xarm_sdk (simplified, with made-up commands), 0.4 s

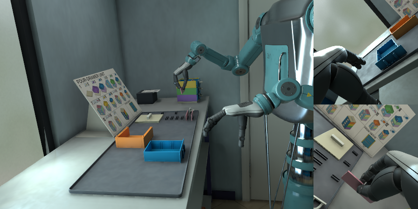R 466 -373 937, -5 2 -100, 97 -22 -5, 0, tips 15 41 124, 21 54 125, 3 54 125. L 388 243 883, 42 0 -91, -91 0 -42, 96, tips 15 12 123, 21 -106 124, 4 -106 125. Base. Camera 549 985 1184, 4 -97 -23, -100 -2 -9
right.set_servo_cartesian([465.9, -373.2, 937.1, -177.2, -0.4, 77.3])
right.set_gripper_position(0)
right.move_thumb(15.3, 40.8, 123.7)
right.move_index(20.7, 53.7, 125.2)
right.move_middle(3.3, 53.6, 125.0)
left.set_servo_cartesian([387.8, 243.1, 882.7, -155.1, 0.2, -89.9])
left.set_gripper_position(850)
left.move_thumb(15.2, 12.0, 123.1)
left.move_index(21.2, -105.7, 124.2)
left.move_middle(4.1, -106.2, 125.3)
base.move(0.0, 0.0, 0.0)

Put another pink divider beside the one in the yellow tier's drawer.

right.set_servo_cartesian([452.3, -462.9, 977.8, -175.0, -0.3, 75.9])
right.move_thumb(17.0, 54.6, 118.3)
right.move_index(20.1, 44.3, 121.4)
right.move_middle(4.4, 49.0, 122.8)
left.set_servo_cartesian([387.9, 243.1, 882.7, -155.1, 0.2, -89.9])
base.move(0.1, 0.1, 0.0)
